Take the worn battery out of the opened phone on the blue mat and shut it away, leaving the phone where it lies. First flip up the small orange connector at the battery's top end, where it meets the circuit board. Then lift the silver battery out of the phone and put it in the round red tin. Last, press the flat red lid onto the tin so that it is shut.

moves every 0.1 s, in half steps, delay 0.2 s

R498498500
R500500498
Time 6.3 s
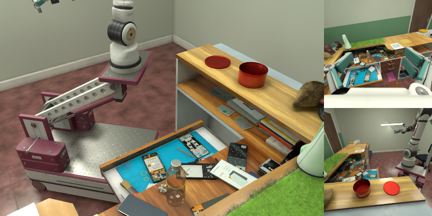C536 R401582530541515410409512461120e453540608

R499510494502498504500
R499526486509498507500
R498544476513496513500
R501564468518492520500
R502584464521488528500
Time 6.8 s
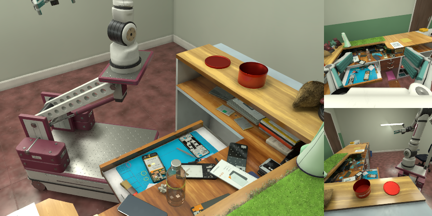C536 R401587528541520411409510460120e451539606

R502598464525484534500
R504616461530478541500
R507626465531470547500
R509636471532462555500
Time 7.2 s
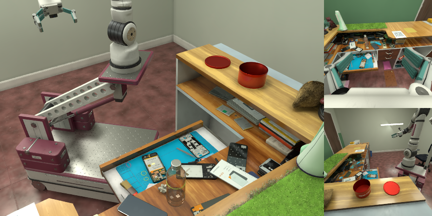C536 R402603521543540419412499453120e447539600

R508642477530452563500
R504642483529440568500
R499636486529428571500e492512414
R492626485525418574500e505516407
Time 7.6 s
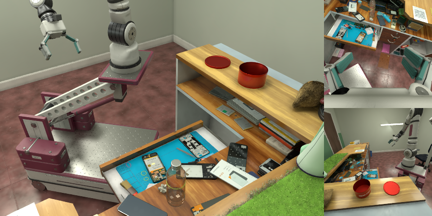C536 R404637514538576448440478423120e439540582

R492618477521408574500e515522406
R489602469517400573500e521526409
R494588454515392569500e531530411
R502576440510384565500e544534413
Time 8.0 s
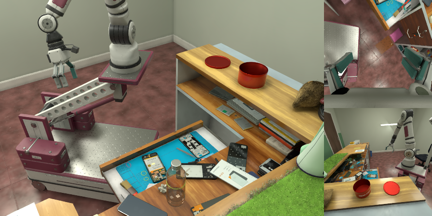C536 R402664509512597481513479403120e441545561

R517568426508378563500
R536558416506376558500
R559552410505378552500
R583550407503378548500
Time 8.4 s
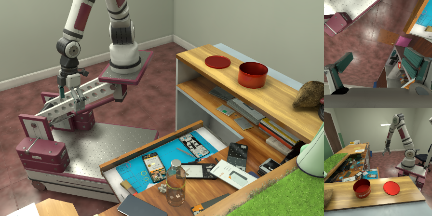C536 R404681495478596484587511451120e451553543

R606550415500380542500
R624548428498384536500e576548458
R639548440497388532500e575548467
R643544458495396527500e572546475
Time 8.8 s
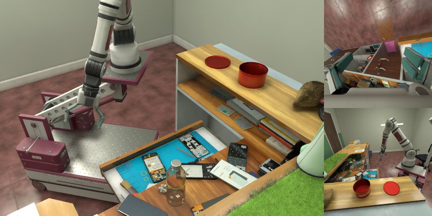C536 R421691477471589464588540527120e464561534

R645542478494404521500e567544481
R640540494494412517500e563542486
R627536508493422513500e555538491
R612530517495432511500e546534496
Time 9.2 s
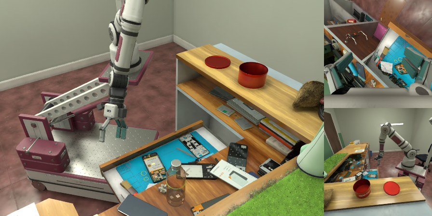C536 R456703467493582444525556579120e484573527

R597526523495444507500
R577518523494456503500
R556514521496466502500
R534506515498478500500
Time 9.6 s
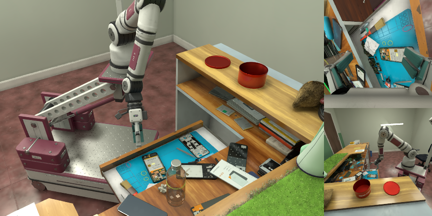C536 R478710470512580442486560579120e492578527

R517502508500490500500
R504498504
hold
hold
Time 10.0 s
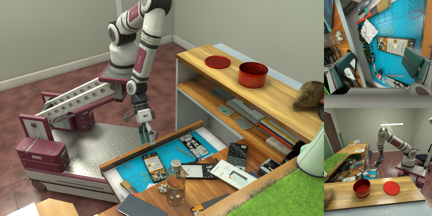C536 R487713474522580443471561574120e496581527

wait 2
R498494500
R496492500
hold
R498496502
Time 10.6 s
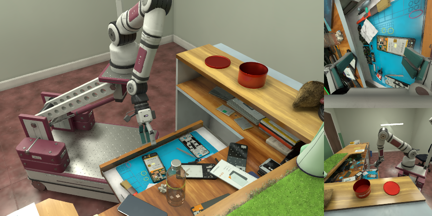C536 R487712474522580444471561574120e496581528

hold
R500498502500498500488
R500508496508498503500
R501520490521500506473
R501528486529500509500
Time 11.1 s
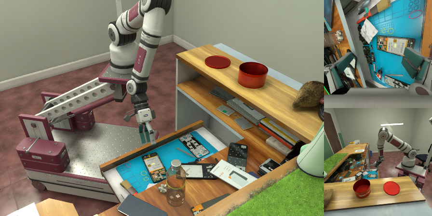C536 R487712474522580444470560574115e496581527

R500534482535498513480
R500534484533498513500
R499530486529500511500
R501530488527500511483
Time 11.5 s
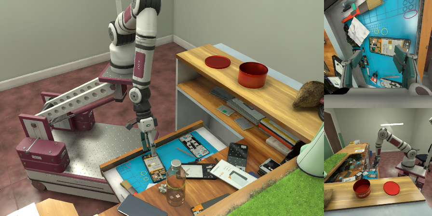C536 R487720470515592464466539585077e487581522

R500534482529498511500e359554435
R502538482533498511480e382578439
R505538487531500509500e425586451
R507536493527500507500
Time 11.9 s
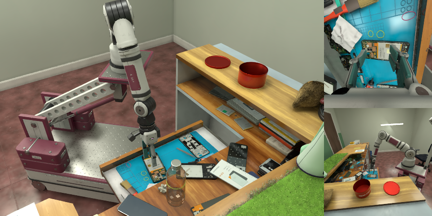C536 R487729465505599487462514592049e456592507

R502520498515500505500
hold
R500498502
R500496502500500500500
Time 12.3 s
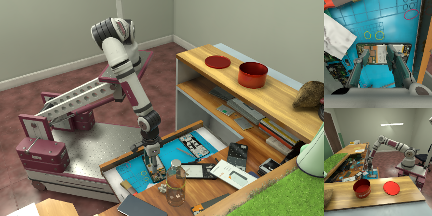C536 R488734464501600500462501593046e451603502

hold
hold
R498496500
hold
R498502500
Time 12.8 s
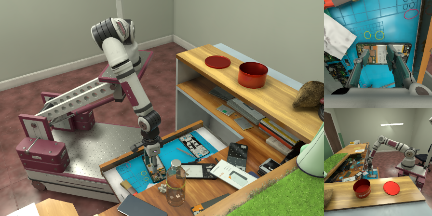C536 R488734464501600500462500593046e451603502

R494510501500500502500
R494514501
R496512500
R498510502
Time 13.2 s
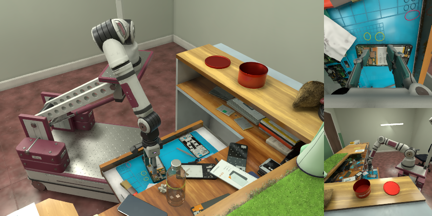C536 R487737464500600500462500593046e452604501

R500510502
R500510500
R500514500
R500516502500500498490
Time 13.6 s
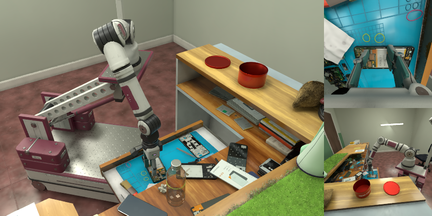C536 R487738464500600500462500593046e452606501

hold
hold
hold
R498518504
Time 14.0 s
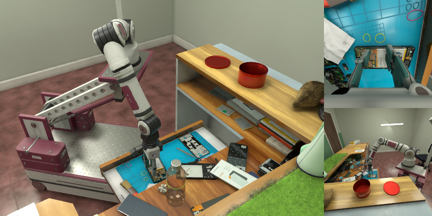C536 R487738463500600500462500593041e452606501

R499518506498500498495
R497516506496500498500
R497516508494498497500
R497516508491498495492
R497516506487500495504
